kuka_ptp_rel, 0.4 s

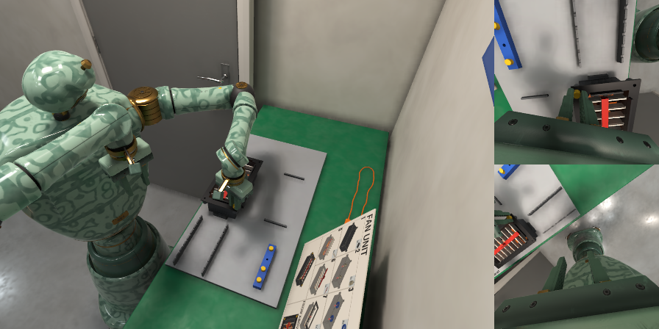R joints 132 9 -86 108 -91 107 -111, 312 30 293, 0 1 -100, -4 -100 -1, 40. L joints 98 57 -90 116 -126 108 -66, 444 253 106, 0 0 -100, -100 2 0, 12. Torso joints 294. Camera 887 -198 918, -46 53 -71, 76 65 -1

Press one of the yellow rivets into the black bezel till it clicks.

L: PTP_REL {A1 -0.55, A2 0.12, A3 -0.11, A4 0.13, A5 -0.25, A6 -0.53, A7 0.28}
L: GRIP(0.0)
